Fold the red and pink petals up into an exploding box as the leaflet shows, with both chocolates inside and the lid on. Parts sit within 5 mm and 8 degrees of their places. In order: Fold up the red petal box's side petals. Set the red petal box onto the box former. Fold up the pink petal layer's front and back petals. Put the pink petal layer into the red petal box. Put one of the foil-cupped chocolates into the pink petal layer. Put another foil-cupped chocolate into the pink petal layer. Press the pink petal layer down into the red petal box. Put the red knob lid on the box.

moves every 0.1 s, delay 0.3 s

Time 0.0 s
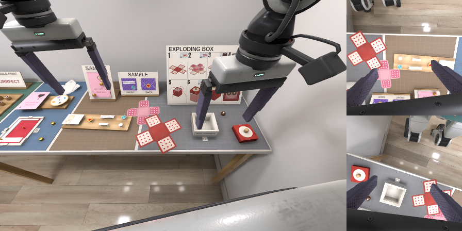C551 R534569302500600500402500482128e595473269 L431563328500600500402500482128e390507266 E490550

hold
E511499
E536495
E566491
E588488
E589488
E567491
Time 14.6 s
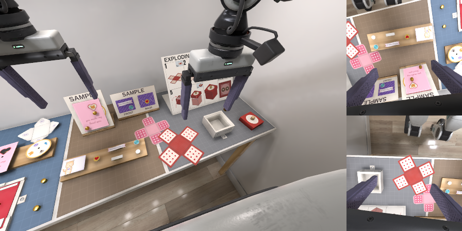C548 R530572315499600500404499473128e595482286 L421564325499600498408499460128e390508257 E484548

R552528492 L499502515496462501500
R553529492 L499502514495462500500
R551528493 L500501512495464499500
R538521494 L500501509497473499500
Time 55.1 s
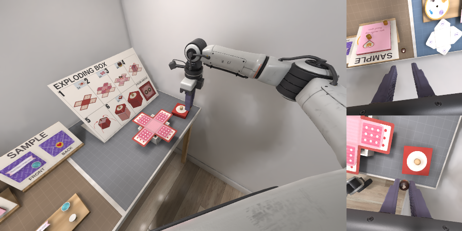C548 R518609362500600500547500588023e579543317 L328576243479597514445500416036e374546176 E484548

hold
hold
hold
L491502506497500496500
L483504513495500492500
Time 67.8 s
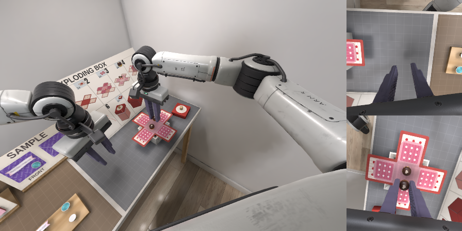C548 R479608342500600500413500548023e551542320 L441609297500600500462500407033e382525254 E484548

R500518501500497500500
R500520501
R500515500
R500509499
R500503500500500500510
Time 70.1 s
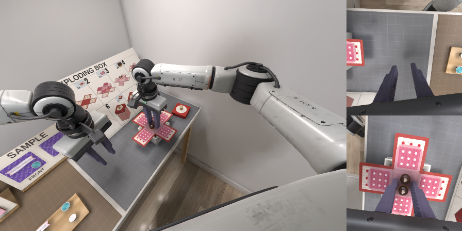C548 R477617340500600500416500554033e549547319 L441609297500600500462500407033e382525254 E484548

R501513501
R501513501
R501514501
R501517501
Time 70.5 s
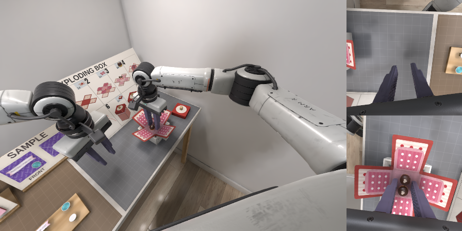C548 R477620340500600500416500554033e549548319 L441609297500600500462500407033e382525255 E484548

R501518500
R501520501
R501525501
R501525500
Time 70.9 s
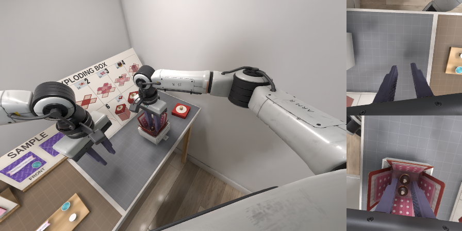C548 R477622341500600500416500554033e548549319 L441609297500600500462500407033e381525255 E484548

R499507501
R500502499
R500504500
hold
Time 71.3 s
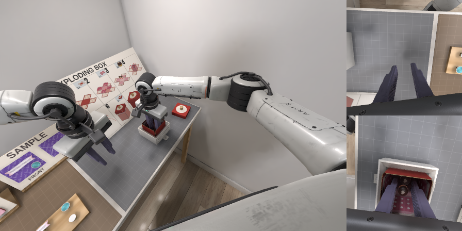C548 R477629340500600500416500554033e548552318 L441609297500600500462500407033e382525254 E484548

hold
R500491500
R500477500
R500460500
R502452502500501500509
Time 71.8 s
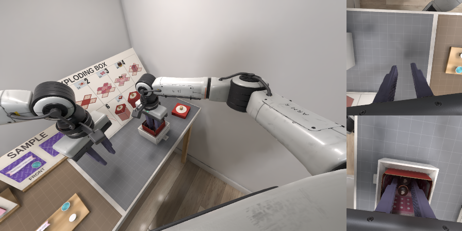C548 R477629340500600500416500554033e548552318 L441609297500600500462500407033e382525255 E484548

R511457510500507499500
R520469520500514500500
R525486525500524500500
R525498525499532500500
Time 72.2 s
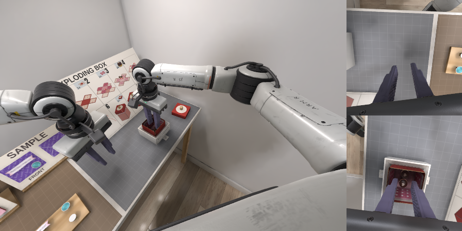C548 R478612341500600500417500555033e551543320 L441609297500600500462500407033e382525254 E484548

R523504524499536500500
R522505522500536500500
R521505521501536500500
R521505521501536500500
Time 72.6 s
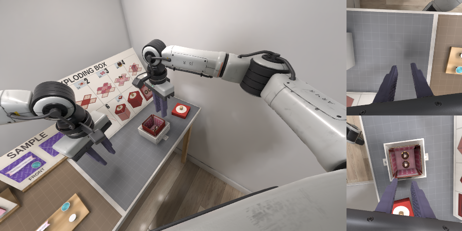C548 R488606352500600499444500583040e557541320 L441609297500600500462500407033e382525254 E484548

R522506522500536500500
R523506523500535500500
R525505524500532500500
R524505524500527500500
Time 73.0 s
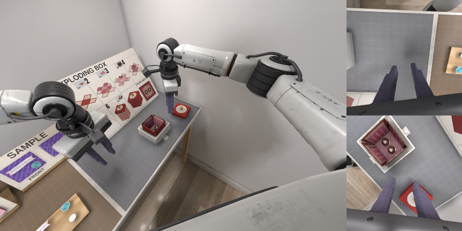C548 R499609362499600500503500600042e561543320 L441609297500600500462500407033e382525254 E484548

R520505521501517500500
R515504515501506499500
R509502508
hold
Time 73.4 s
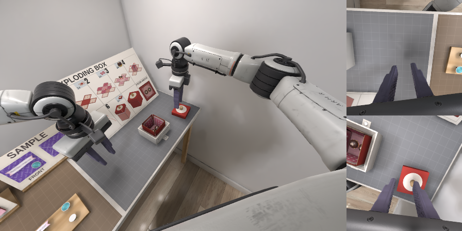C548 R509611372499600500541501591042e563543320 L441609297500600500462500407033e382525254 E484548

hold
R500499500500500500500
hold
R500502500
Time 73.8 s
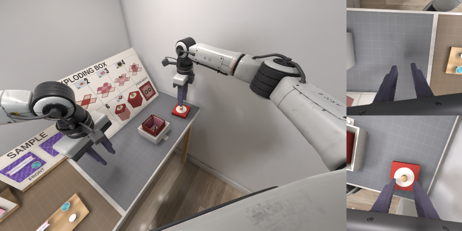C548 R511612374500600500542500591042e563543320 L441609297500600500462500407033e382525254 E484548

R499514500
R499526500
R500528500
R500523500
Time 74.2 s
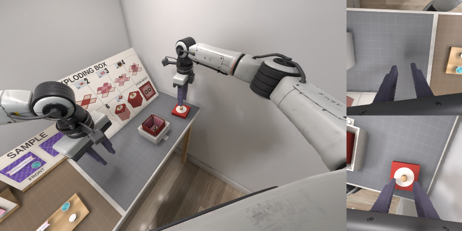C548 R511612374500600500542500591042e562544320 L441609297500600500462500407033e382525254 E484548

R500513500
hold
hold
R500500500500500500492
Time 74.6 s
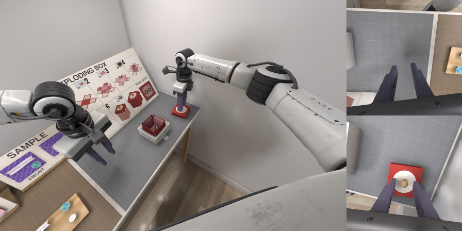C548 R511623374500600500542500591042e561549319 L441609297500600500462500407033e382525254 E484548

hold
hold
R500500499500500500492
hold
R500500500500500500492
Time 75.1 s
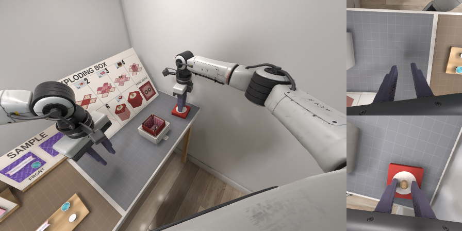C548 R511624374500600500542500591034e561549319 L441609297500600500462500407033e382525254 E484548

hold
R500500500500500500492
R500500500
R500500500500500500493
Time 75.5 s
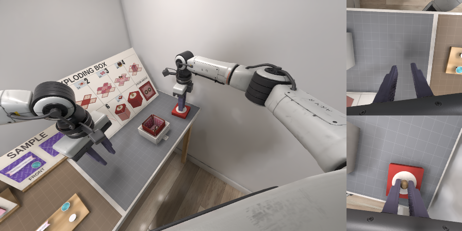C548 R511624374500600500542500591017e561549319 L441609297500600500462500407033e382525254 E484548

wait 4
R500488500
R499474500500501500500
R496461496
R491456490500502500500
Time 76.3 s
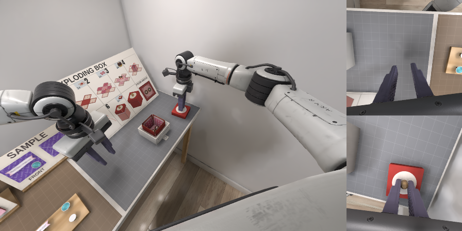C548 R511620374500600500542500591017e562548319 L441609297500600500462500407033e382525254 E484548

R481459481500504500500
R472468472499504500500
R465480466499504500500
R462490463499505500500
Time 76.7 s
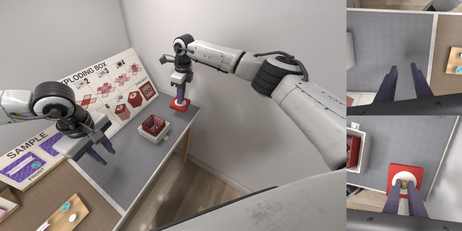C548 R505603368500600500546500589017e563540320 L441609297500600500462500407033e382525254 E484548

R461495461500505500500
R462495462500504500500
R466496465499503500500
R471497471499502501500
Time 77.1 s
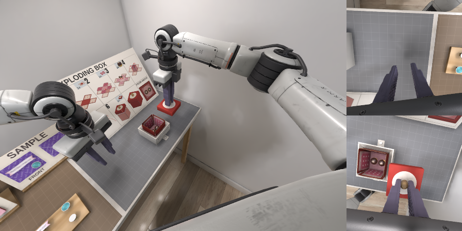C548 R489598352500600500552499586017e557538320 L441609297500600500462500407033e382525254 E484548

R480500480
R489503488
R495504495
hold
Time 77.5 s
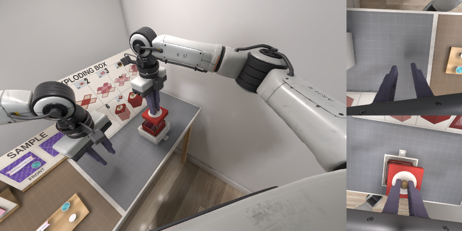C548 R478597341500600500554500584017e550538320 L441609297500600500462500407033e382525254 E484548

hold
hold
R501504497506500501500
R502509494511500501500
R502511493511500501500
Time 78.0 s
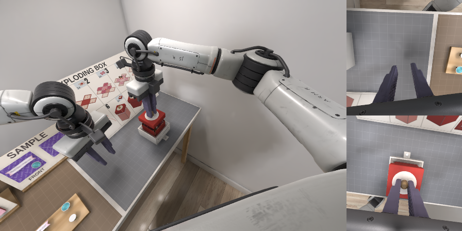C548 R477598340499600500554501584017e549539320 L441609297500600500462500407033e382525254 E484548

R501510495507500502500
R501508497503500501500
R501506500
R499504502
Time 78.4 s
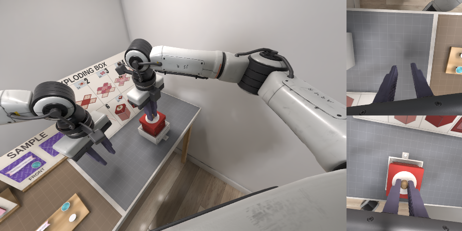C548 R478602337497599514554490584017e554540320 L441609297500600500462500407033e382525254 E484548

R499502505
R499500506
R499500506
R499501504498500500500
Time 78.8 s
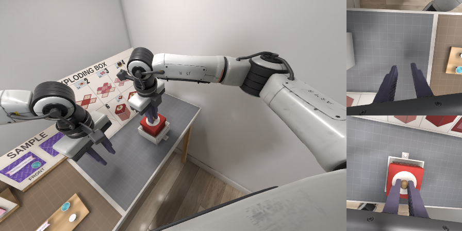C548 R477604338497599515554489584017e554541320 L441609297500600500462500407033e382525254 E484548

R499503503495500499500
R499505502493500498500
R500506502492500498500
R500508500493500499500
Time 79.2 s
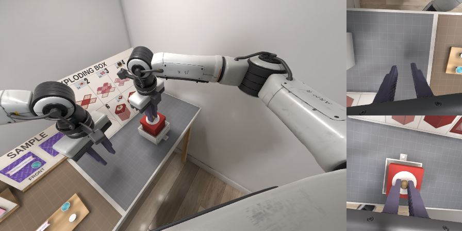C548 R477605340498599511554492584017e552541320 L441609297500600500462500407033e382525254 E484548

R500509498495500500500
R500508498
R500506499
R500505500
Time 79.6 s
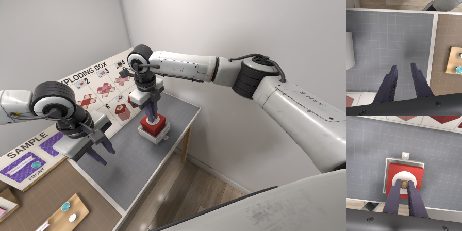C548 R477608340500600501554499584017e549543319 L441609297500600500462500407033e382525254 E484548

R500504500500500499500
R500503500
hold
hold
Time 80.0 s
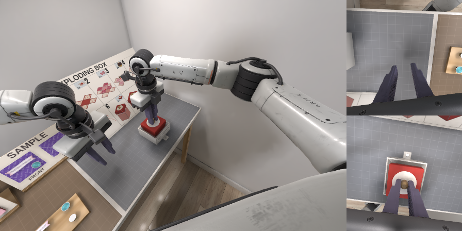C548 R477610340500600500554500584017e549544319 L441609297500600500462500407033e382525254 E484548

R501501500
R501500500500500500521
hold
hold
hold
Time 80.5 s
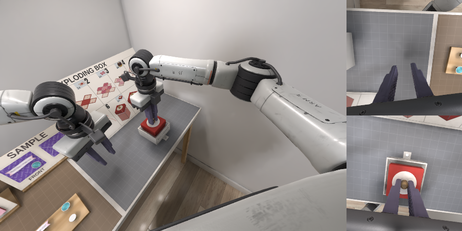C548 R477610340500600500554500584017e549544319 L441609297500600500462500407033e382525254 E484548

hold
hold
R500498500
R500488499
